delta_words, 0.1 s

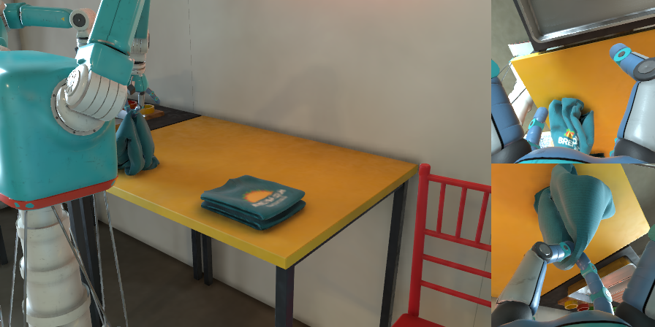R -330 359 1365, -16 98 15, -77 -22 60, 3, tips 0 -6 122, 96 0 108, 0 10 122, -97 0 108. L -514 330 1603, 0 100 0, 13 0 99, 100, tips 0 57 123, 96 0 108, 0 -56 123, -96 0 108. Base. Camera 534, 0 36 93, 100 1 0

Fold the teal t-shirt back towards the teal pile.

R right 12 down 13 near 10 tipaway 2 tipleft 1 close 3t500502499i501500499m500497498r500500499 L right 0 open 1t500500500i500500500m500500500r500500500
